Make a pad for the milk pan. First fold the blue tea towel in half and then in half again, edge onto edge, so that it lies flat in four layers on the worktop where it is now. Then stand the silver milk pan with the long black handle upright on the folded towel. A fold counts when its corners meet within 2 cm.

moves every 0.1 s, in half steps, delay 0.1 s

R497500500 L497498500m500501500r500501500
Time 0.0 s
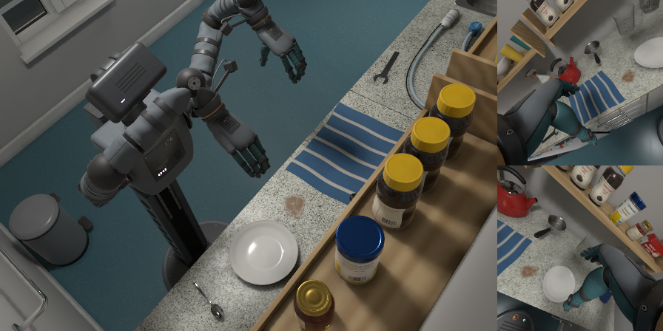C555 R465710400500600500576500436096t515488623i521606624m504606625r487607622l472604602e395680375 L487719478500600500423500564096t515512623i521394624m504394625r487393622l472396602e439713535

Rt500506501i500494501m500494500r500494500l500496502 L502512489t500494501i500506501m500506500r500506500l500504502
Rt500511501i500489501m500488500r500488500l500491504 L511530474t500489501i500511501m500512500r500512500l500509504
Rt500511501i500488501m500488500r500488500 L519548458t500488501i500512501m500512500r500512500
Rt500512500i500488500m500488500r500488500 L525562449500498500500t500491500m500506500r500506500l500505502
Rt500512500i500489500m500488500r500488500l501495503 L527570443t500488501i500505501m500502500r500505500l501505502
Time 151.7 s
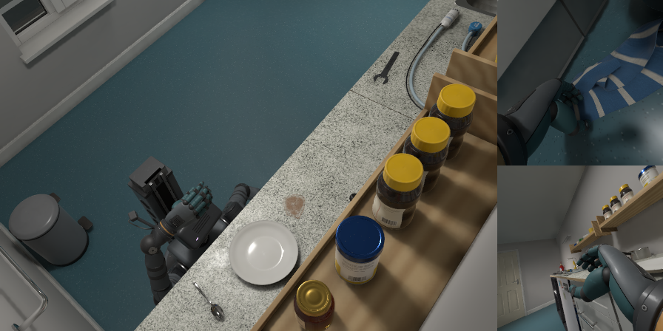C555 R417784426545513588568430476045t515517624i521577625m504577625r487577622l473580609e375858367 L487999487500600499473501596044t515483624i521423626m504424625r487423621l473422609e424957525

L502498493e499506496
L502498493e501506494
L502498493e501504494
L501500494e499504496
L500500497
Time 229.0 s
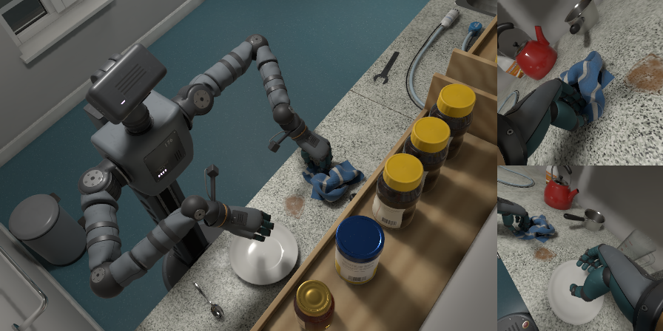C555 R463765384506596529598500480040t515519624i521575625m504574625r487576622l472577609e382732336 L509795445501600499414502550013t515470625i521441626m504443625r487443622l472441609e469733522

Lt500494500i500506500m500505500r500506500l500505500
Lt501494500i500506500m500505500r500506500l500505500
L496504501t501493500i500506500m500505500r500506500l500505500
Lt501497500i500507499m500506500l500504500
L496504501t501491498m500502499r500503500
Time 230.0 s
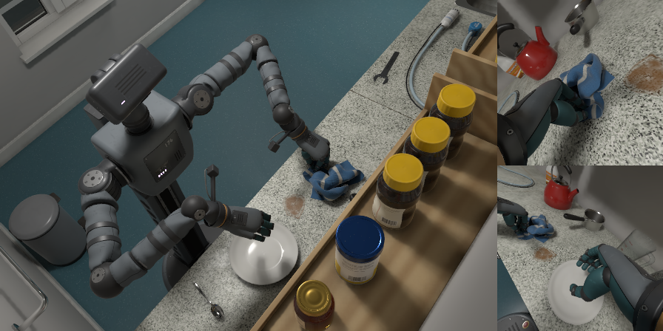C555 R463765384506596529598500480040t515519624i521575625m504574625r487576622l472577609e382732336 L509795445502600499414502550000t515463625i521448626m502452625r487453622l472451609e469733522

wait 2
Lt505458478i497524488m503511494
L497494500
L499482498
L502466496
L504446495
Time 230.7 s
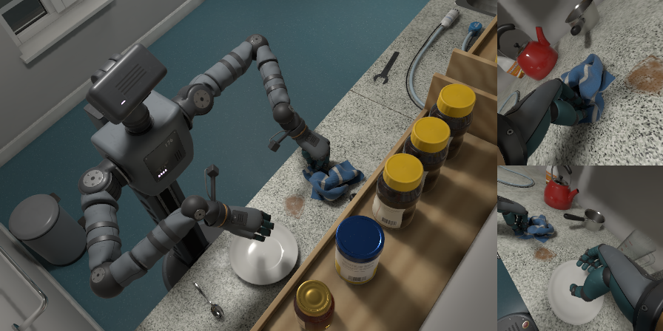C555 R463765384506596529598500480040t515519624i521575625m504574625r487576622l472577609e382732336 L509794444501600499414502550000t515462625i522447626m504451626r487453622l472451609e469733522

L505434494499504498500
L506428491498510497500
L506426491496518495500
L507426492494526492500
L507426492491530492500
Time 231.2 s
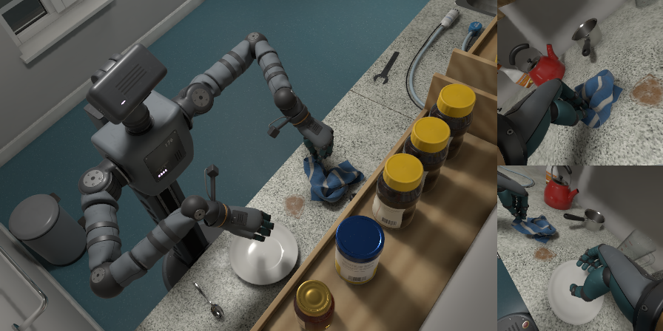C555 R463765384506596529598500480040t515519624i521575625m504574625r487576622l472577609e382732336 L511776442503600497418504557000t515462625i522447626m504451626r487453622l472451609e468731522

L506428491491530492500
L506428491493532490500
L506428491493532490500
L504428489491530492500
L500428487488528491500
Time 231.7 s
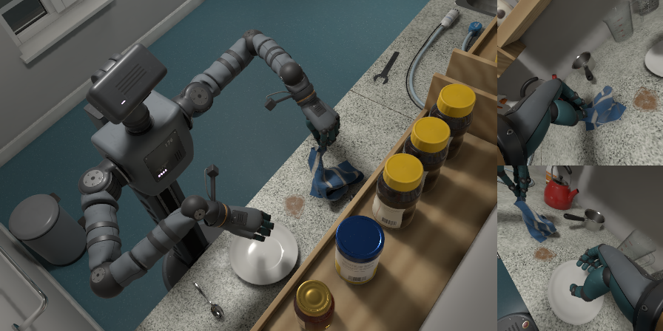C555 R463765384506596529598500480040t515519624i521575625m504574625r487576622l472577609e382732336 L514756440509599488438515577000t515462625i522448626m504451626r487453622l472451609e468730523

L496428485487526492500
L494428482485524494500
L494430482485522494500
L494432482485522494500
L491432482484522495500
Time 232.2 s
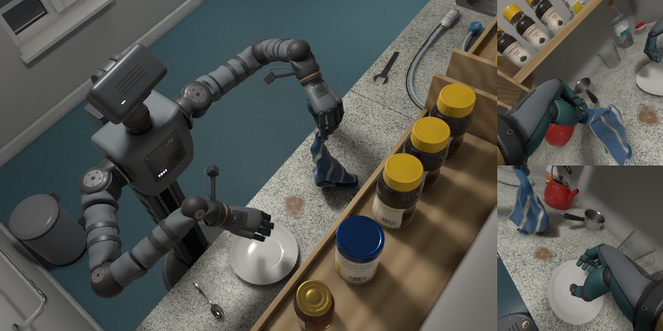C555 R463765384506596529598500480040t515519624i521575625m504574625r487576622l472577609e382732336 L514736435511596473460530587000t515462625i522448626m504451626r487453622l472451609e474736516

L491434482485522494500
L492438483485520494500
L494446485488516494500
L493456488490514497500
L494466489493510498500
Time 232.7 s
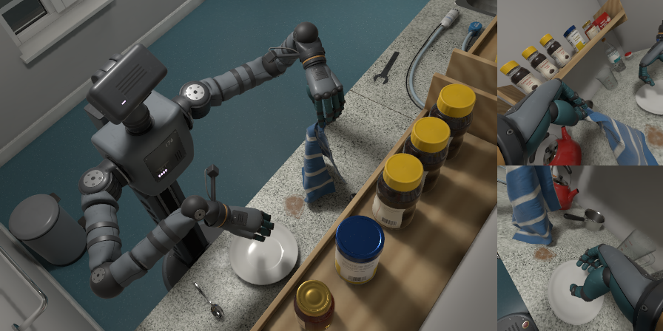C555 R463765384506596529598500480040t515519624i521575625m504574625r487576622l472577609e382732336 L513718429509590458479543588000t515462625i522448626m504451626r487453622l472451609e483737504

L495476494495506496500
L495488496496504498500
hold
hold
hold
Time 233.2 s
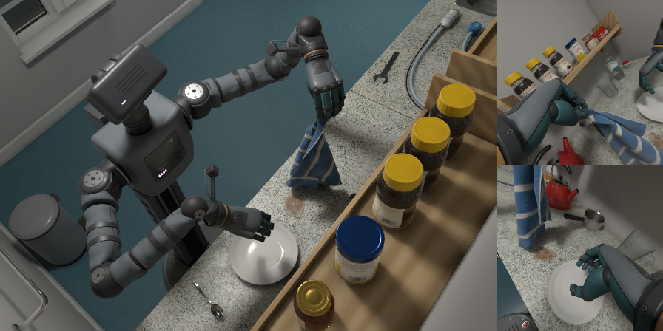C555 R463765384506596529598500480040t515519624i521575625m504574625r487576622l472577609e382732336 L513713428508588453485548587000t515462625i522448626m504451625r487453622l472451609e485736500

hold
L496500501
hold
hold
hold
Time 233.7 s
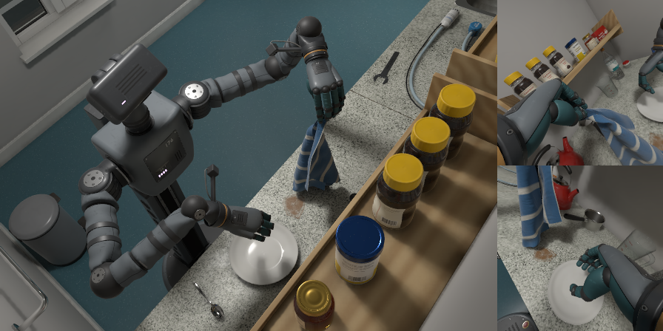C555 R463765384506596529598500480040t515519624i521575625m504574625r487576622l472577609e382732336 L513713428508588453485547587000t515462625i522448626m504451625r487453622l472451609e484736500

hold
hold
hold
hold
hold
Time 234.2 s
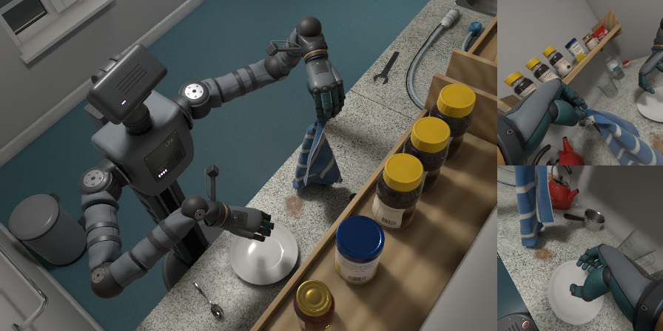C555 R463765384506596529598500480040t515519624i521575625m504574625r487576622l472577609e382732336 L513713428508588453485548587000t515462625i522448626m504451625r487453622l472451609e484736500

hold
hold
hold
hold
hold
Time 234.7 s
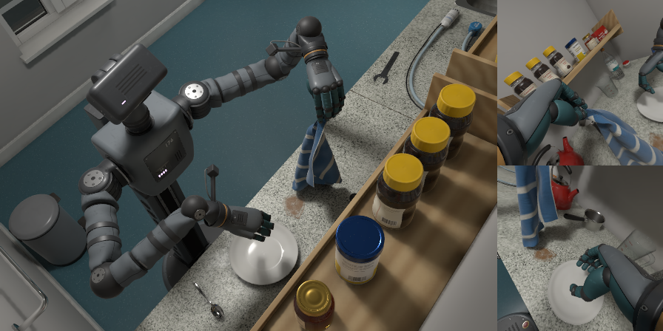C555 R463765384506596529598500480040t515519624i521575625m504574625r487576622l472577609e382732336 L513713428508588453485548587000t515462625i522448626m504451625r487453622l472451609e484736500

hold
hold
hold
hold
hold
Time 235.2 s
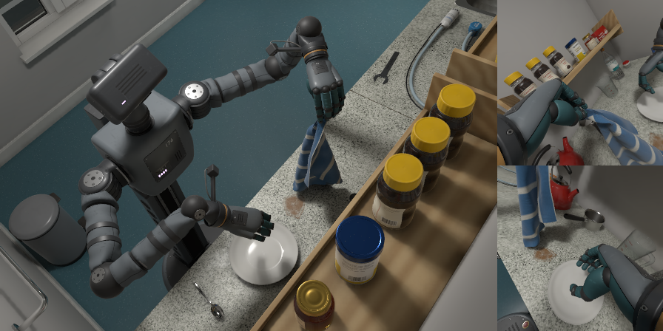C555 R463765384506596529598500480040t515519624i521575625m504574625r487576622l472577609e382732336 L513713428508588453485548587000t515462625i522448626m504451625r487453622l472451609e484736500

hold
hold
hold
hold
hold
